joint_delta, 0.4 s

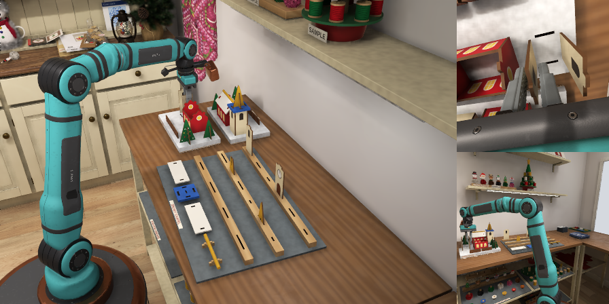R joints -17 10 91 0 78 33, 730 208 104, 0 0 -100, 27 96 0, 17. Base. Camera -140 -1181 893, 51 66 -54, 78 -62 -2

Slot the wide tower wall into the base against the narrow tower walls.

R501496458500546504500 B500500500
